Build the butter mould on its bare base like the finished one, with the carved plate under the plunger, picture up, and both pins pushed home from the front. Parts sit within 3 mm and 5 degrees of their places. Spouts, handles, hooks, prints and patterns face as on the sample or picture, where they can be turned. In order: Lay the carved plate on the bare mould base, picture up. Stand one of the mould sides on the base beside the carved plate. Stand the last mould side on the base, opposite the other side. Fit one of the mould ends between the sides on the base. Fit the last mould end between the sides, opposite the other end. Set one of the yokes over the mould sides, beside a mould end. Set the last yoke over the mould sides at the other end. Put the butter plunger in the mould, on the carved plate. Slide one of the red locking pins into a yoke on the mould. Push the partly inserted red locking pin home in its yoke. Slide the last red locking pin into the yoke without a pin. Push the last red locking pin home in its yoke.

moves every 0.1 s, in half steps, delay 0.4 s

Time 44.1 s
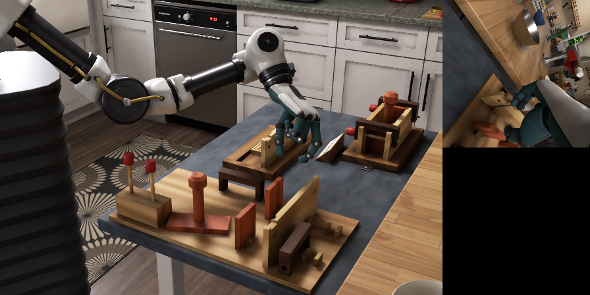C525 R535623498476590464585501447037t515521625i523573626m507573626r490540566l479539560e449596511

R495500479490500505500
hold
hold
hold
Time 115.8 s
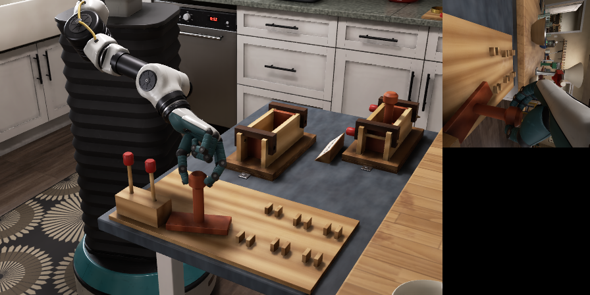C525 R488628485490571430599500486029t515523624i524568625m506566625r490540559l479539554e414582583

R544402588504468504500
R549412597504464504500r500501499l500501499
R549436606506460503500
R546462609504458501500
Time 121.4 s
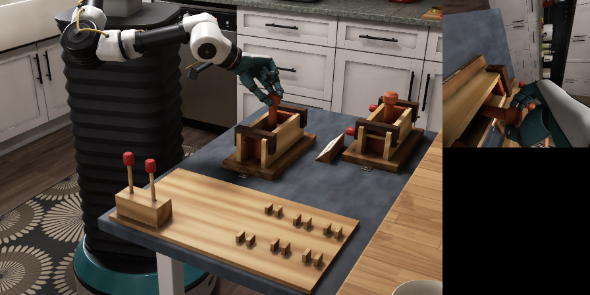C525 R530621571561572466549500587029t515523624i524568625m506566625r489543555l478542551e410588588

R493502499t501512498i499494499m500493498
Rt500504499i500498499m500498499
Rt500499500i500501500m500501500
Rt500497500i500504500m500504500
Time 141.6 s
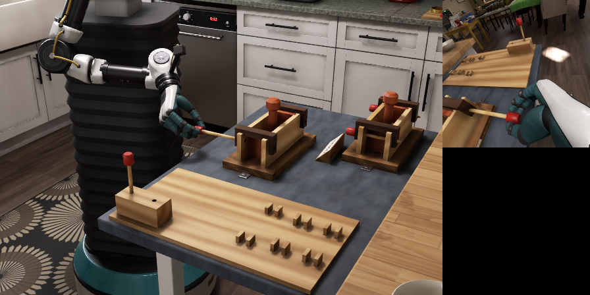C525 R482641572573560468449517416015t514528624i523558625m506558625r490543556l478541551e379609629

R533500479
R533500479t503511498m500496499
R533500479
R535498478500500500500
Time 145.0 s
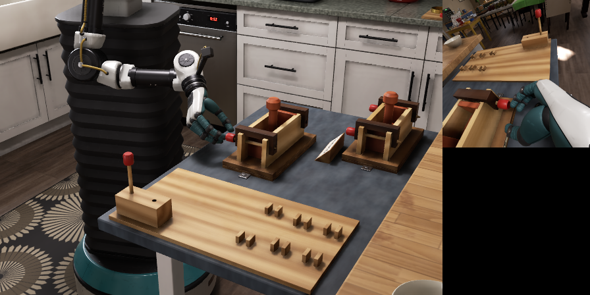C525 R500642568573561469449517416030t515525625i524569625m506569626r490540566l478539559e399615631

hold
R488500507t500496500i500505500m500504500
R479498511499500501500i500506500
R477494501500496508500i500505500
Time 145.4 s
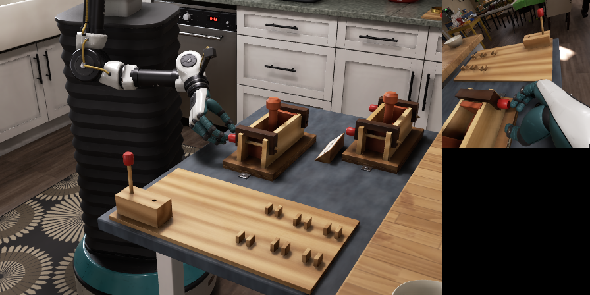C525 R502642567573561469449517416030t515525625i524569625m506569626r490540566l478539559e401615631

R482484484502492515500i500501500
R480472460502486527500
R477462443501482540500i500499500
R469452427503478549500
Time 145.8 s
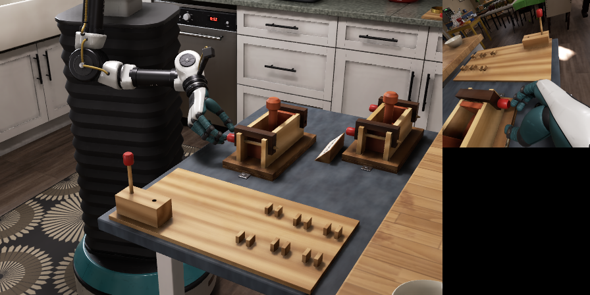C525 R500642568573561469449517416035t515522625i524572625m506572626r490540566l478539559e399615632

R466446419503478555500
R459446415503478558500
R455446414503478558500
R449448414503478558500
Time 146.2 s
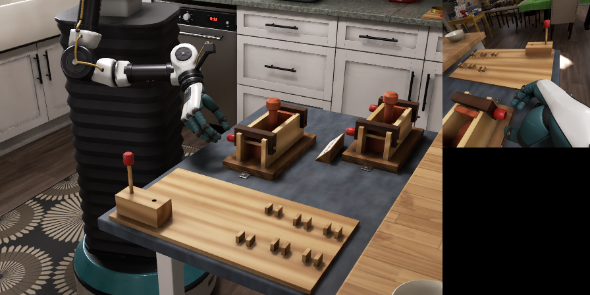C525 R497638562564572475454510412038t515521625i524573625m506573626r490540566l478539559e397611620

R449450414503480558500
R445456416503480558500
R443462417505482556500
R439466419505482556500
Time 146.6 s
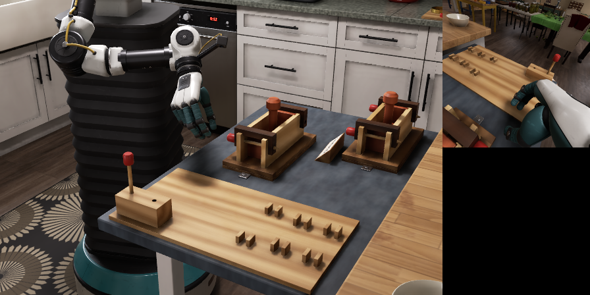C525 R490629547536592485467498405038t515521625i524573625m506573626r490540566l478539559e397595596

R436472422505482556500
R432476423505480556500
R427482423503480558500
R425486428505482556500
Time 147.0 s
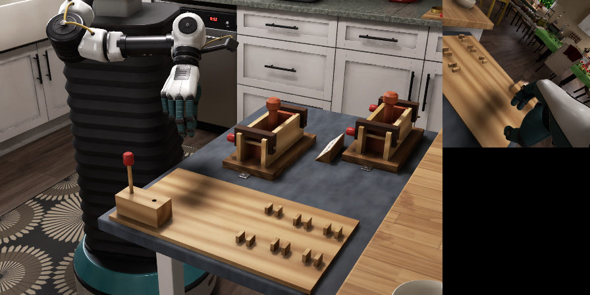C525 R480621530499600491484491402038t515521625i524573625m506573626r490540566l478539559e402583585

R424488432505484556500
R429490442506484549500
R438494455504486539500
R454494473501490525500
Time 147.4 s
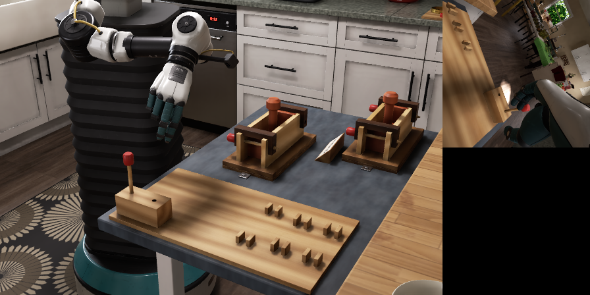C525 R468617514462592492500492400038t515521625i524573625m506573626r490540566l478539559e411582584

R467496488499496513500
hold
hold
hold
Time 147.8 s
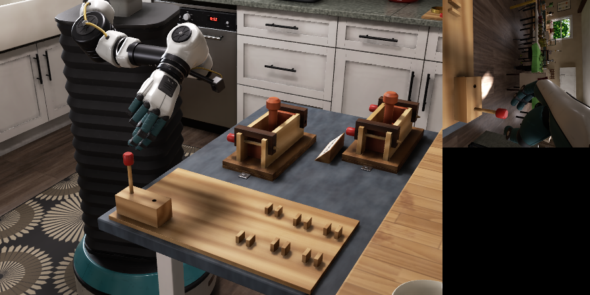C525 R455614501435575491512499401038t515521625i524573625m506573626r490540566l478539559e419582584

R489502506t500504500i500496500m500496500
R489508506t500505499i500498500m500497499r500500499
R489520506t500503500i500497500m500497500r499500500
R489530506t500505499i500498500m500498499r500500499
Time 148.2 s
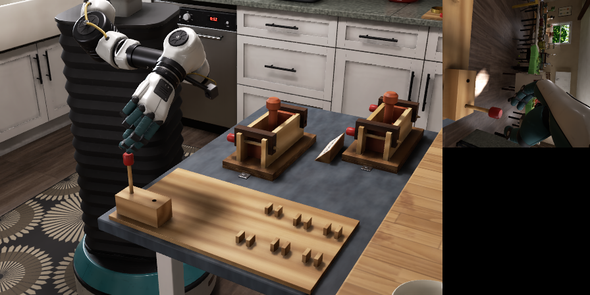C525 R453614499430571490515500401038t515521625i524573625m506573626r490540566l478539559e419582584

R489536506t500499500i500501500m500501500r500500501
R489534506t500499500i500499500m500500501
R489524506497500500500m500500501
R489514506i500499500
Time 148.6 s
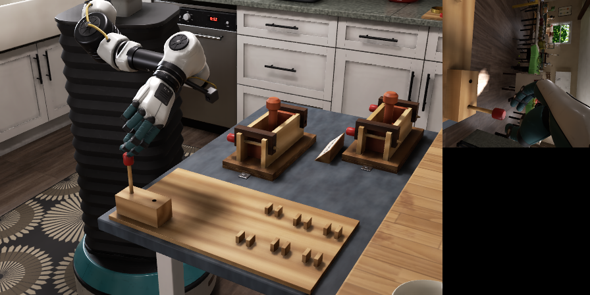C525 R453617499430571490515500401031t515525624i524570625m506570625r490540566l478539559e420583585

R488504507
Rr500500499
hold
R489496506
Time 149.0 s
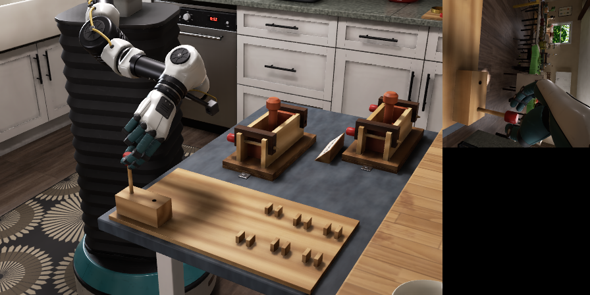C525 R453623498430571489515500401030t515524624i524569625m506570626r490540567l478539559e422586587

hold
Rt500504500i500495500m500494499
hold
Rt500504500i500495500m500494500
Rt500504500i500495500m500495500
Rt500504500i500495500m500495500
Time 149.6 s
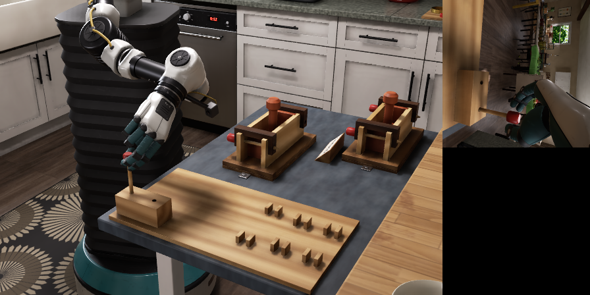C525 R453624499430571489515499401030t515524624i524569625m506569626r490540566l478539559e422586587

Ri500495500m500495500
Rt500501500i500499500m500499500
Rt501507498i499498499m500498498
Rt501513496i499496498m500496497r500500497l500500497
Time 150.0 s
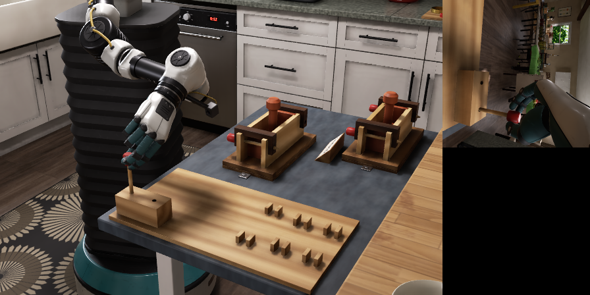C525 R453624499430571489515499401019t515529624i524563625m506562625r490540566l478539559e422586587

Rt501515496i499494498m500494497l501500497
Rt501513496r500500497
Ri499492497m499493497r500500497l501501498
Rr500500497l501501498
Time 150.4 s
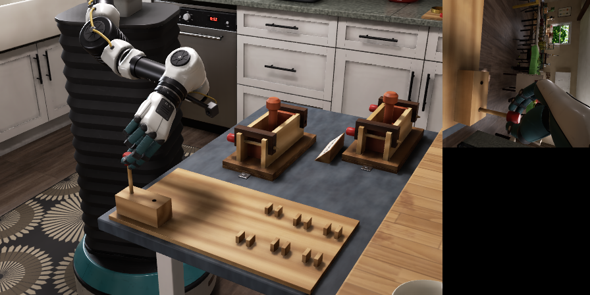C525 R453624499430571489515499401017t515529625i524561626m506561626r490540566l478539559e422586587

Rl500500498
Rt501513496i499493498r500500497l500500498
hold
Rr500501497l500501498
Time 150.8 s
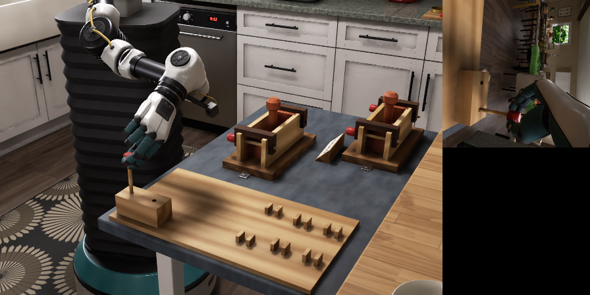C525 R453624499430571489515499401015t515531624i524561625m507561625r490540562l479540556e422586587

hold
R489494509
Rr499501499l500501499
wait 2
R487488505r500502499
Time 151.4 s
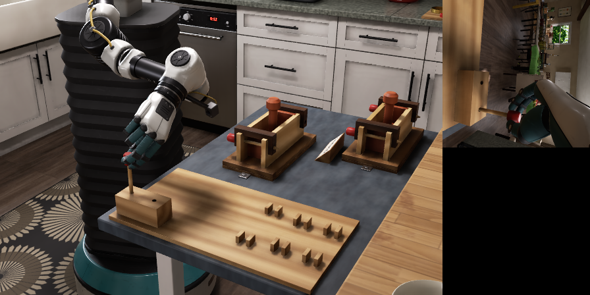C525 R453624499430571489515499401015t515531624i524561625m506560625r490540558l479541552e422586587

R487476505
R487450505
R488428507
R486420506
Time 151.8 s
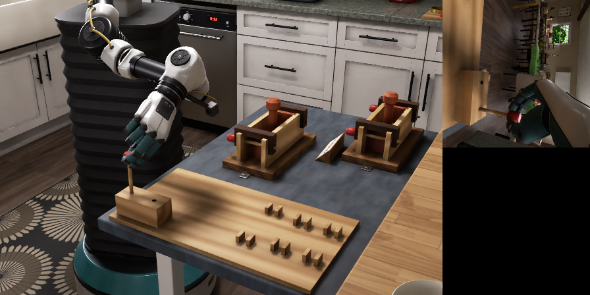C525 R453624499430571489515499401015t515531624i524561625m506560625r490541557l478542551e422586587

R486432506
R488458507501502499500
R492482514501502496500
R501500534503502491500
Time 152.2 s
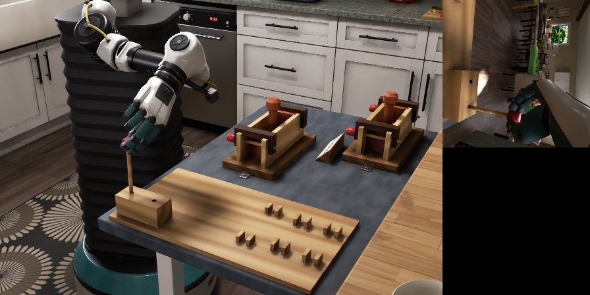C525 R453614499430571489515499401015t515531624i524561625m506560625r490543556l478542551e419583585

R510510556505502486500
R523516581511502477500
R532520601516504471500
R535522612520506467500
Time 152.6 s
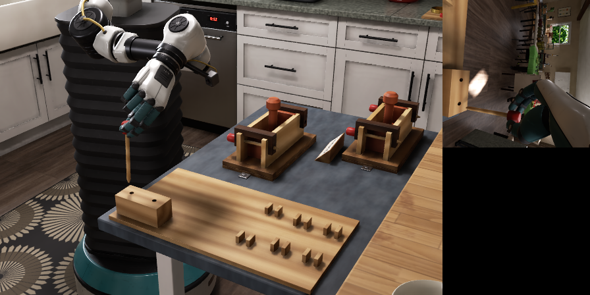C525 R453607500431571490515500401014t515531624i524560625m506560625r490543556l478542551e418580582

R538524615524510465500
R536522613526514464500
R538522615528516464500
R536522611531520464500
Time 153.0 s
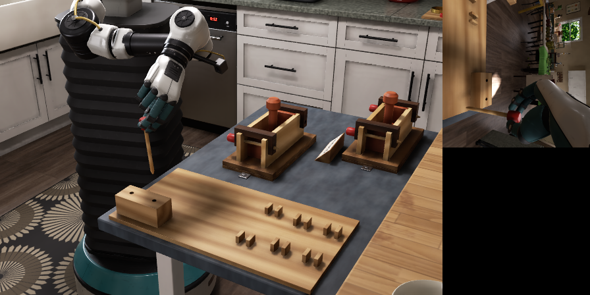C525 R461612516441581497515506401014t515531624i524560625m506560625r490543556l478542551e412580582

R536522611534524463500
R538524609537530463500
R538524606537534463500
R535524601537538463500
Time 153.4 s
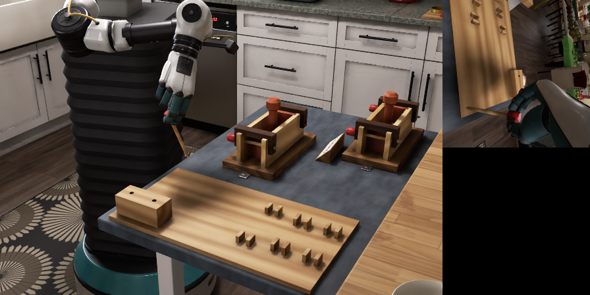C525 R471617539461591516510521403014t515531624i524560625m506560625r490543556l478542551e407579582

R530524597536542465500
R526524593534544466500
R523524587531546466500
R518524580529548466500
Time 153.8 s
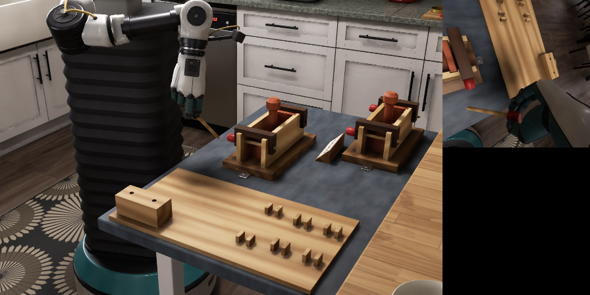C525 R482623562487589543498543410014t515531624i524560625m506560625r490543556l478542551e404577581

R515524577526550467500
R510524572524552468500
R507524569522552468500
R504526566519554468500
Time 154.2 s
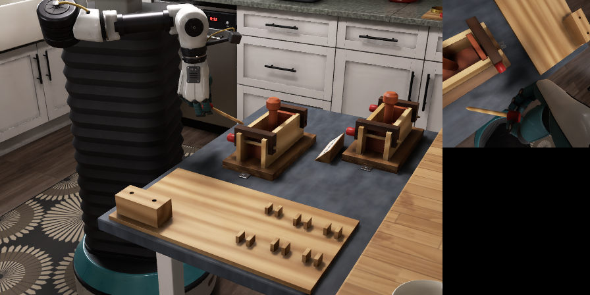C525 R490628581519577561486564424014t515531624i524560625m506560625r490543556l478542551e398572579

R502528568517554467500
R502528568516554468500
R502528568516552468500
R501528564513550471500
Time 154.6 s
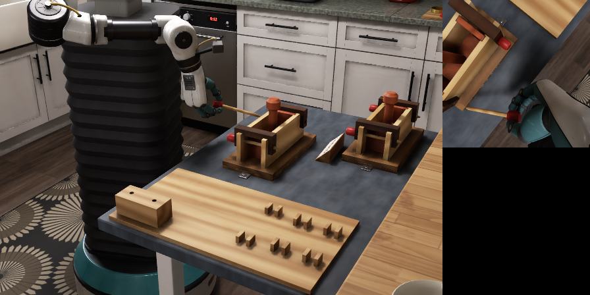C525 R496633596554559560478579443014t515531624i524560625m506560625r490543556l478542551e391572581

R498526555512546473500
R497520544509538478500
R495516531505528486500
R502510515503518491500
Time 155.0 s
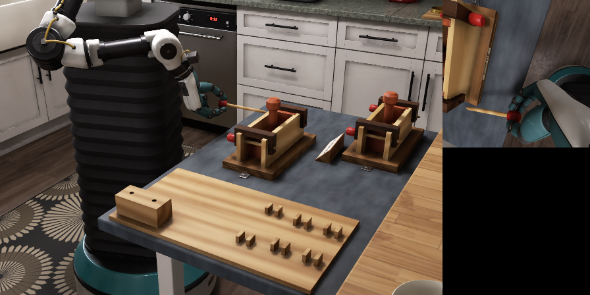C525 R498638609583538541478589460014t515531624i524560625m506560625r490543556l478542551e381596604

R506506503
R506502497500502497500
hold
hold
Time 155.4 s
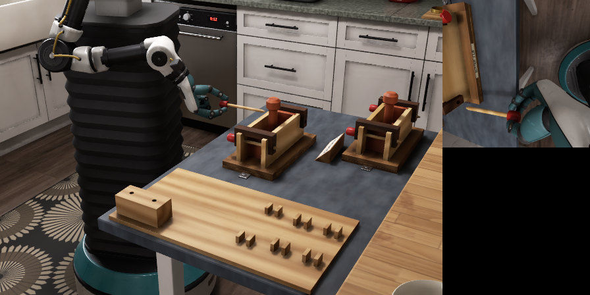C525 R499641616594526522482594470014t515531624i524560625m506560625r490543556l478542551e378610636

hold
hold
hold
hold
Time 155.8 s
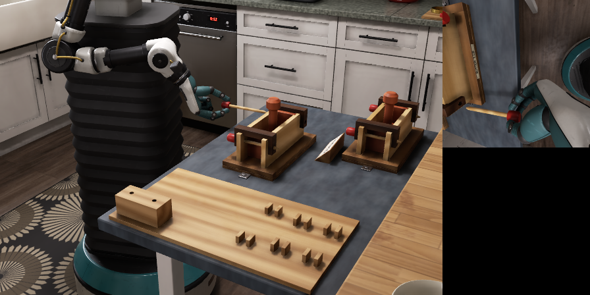C525 R500641615595524520482594471014t515531624i524560625m506560625r490543556l478542551e379611639

R496502502
hold
R496502502
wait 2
R499500501
R501500499500504500500
R504500498500506500500t500513496i498492497m500494498
R504502498499508499500
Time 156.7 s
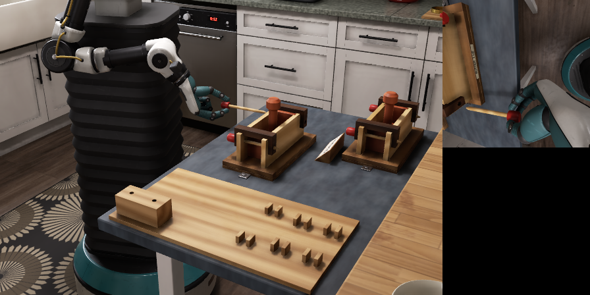C525 R500642615595524520482594471014t515531624i524560625m506560625r490543556l478542551e378611640

R504502498499506499500
R504500498499506499500
R506500497500506500500
R506500497
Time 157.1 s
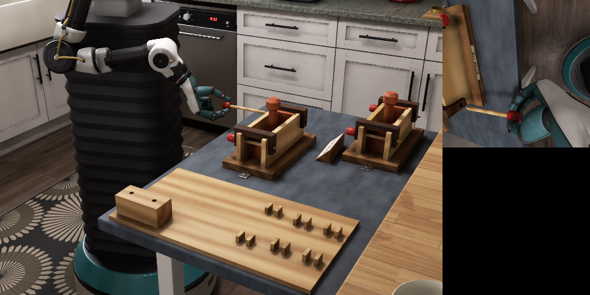C525 R501641615595524518482594471014t515531624i524560625m506560625r490543556l478542551e380612640

R507500496
R507500496
R507500496
R506500497
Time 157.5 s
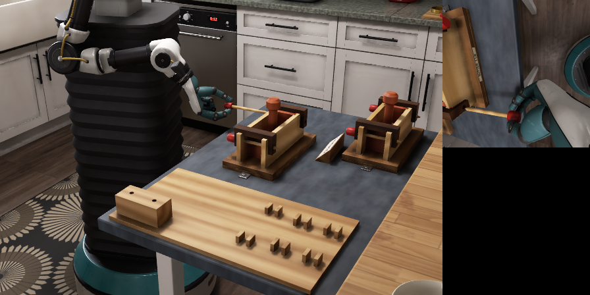C525 R502642614596524514481594472014t514531624i523560625m506560625r490543556l478542551e382613643

R506500497
R506500497
R506500497
hold
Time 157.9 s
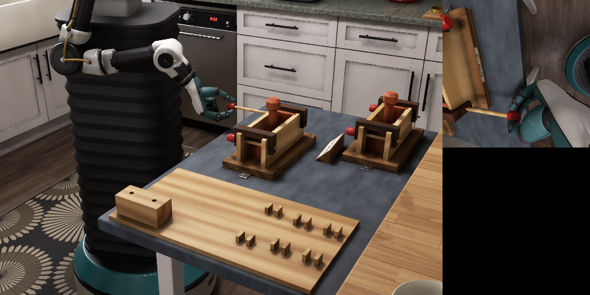C525 R504641613596524513481594472014t514531624i523560625m506560625r490543556l478542551e384613642

hold
hold
R499500501
R503500500
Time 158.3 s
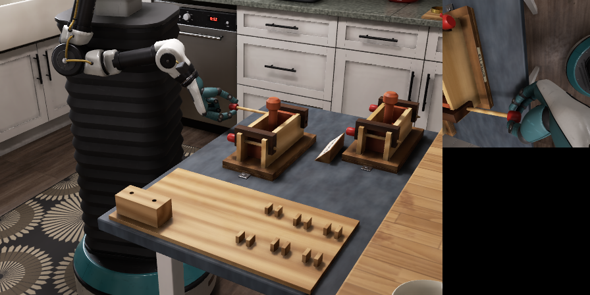C525 R506642612596524513481594472014t514531624i523560625m506560625r490543556l478542551e385614641

R511500494
R519500488
R528502482
R532500481t502513496i499493498
R535500478
R533500479500498500500
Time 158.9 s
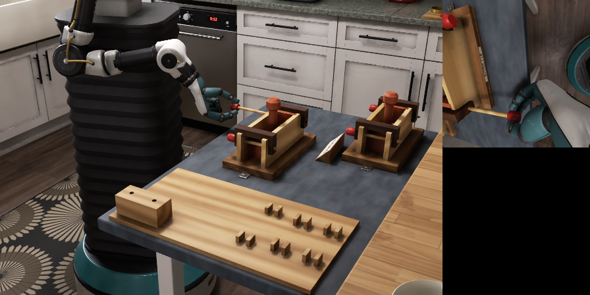C525 R507641611596524513481594472014t514531624i523560625m506560625r490543556l478542551e387614640

R535500478
R533500479
R535500478
R533500479
